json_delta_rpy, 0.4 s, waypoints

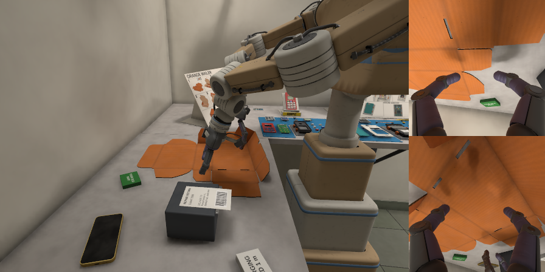R 389 -34 49, 15 16 -98, -73 68 0, 99, tips 0 -58 146, 0 57 146. L 481 156 47, 34 -13 -93, 2 99 -13, 57, tips 0 37 137, 0 -37 137. Base. Camera 414 800 412, 9 -92 -38, -100 -9 -1

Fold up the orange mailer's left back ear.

{"right": {"position": {"x": 0.3, "y": 0.5, "z": -7.5}, "rotation": {"roll": -0.1, "pitch": -0.2, "yaw": 0.0}, "grip": 0.79, "thumb": {"thumb_x": 0.0, "thumb_y": 0.2, "thumb_z": 0.0}, "index": {"index_x": 0.0, "index_y": 0.4, "index_z": 0.0}}, "left": {"position": {"x": 2.1, "y": 3.6, "z": 0.1}, "rotation": {"roll": -0.4, "pitch": 0.2, "yaw": 1.8}, "grip": 0.46, "thumb": {"thumb_x": 0.0, "thumb_y": 0.2, "thumb_z": 0.0}, "index": {"index_x": 0.0, "index_y": -0.1, "index_z": -0.2}}, "base": {"forward": 0.2, "left": -0.1, "turn_left": 0.0}}
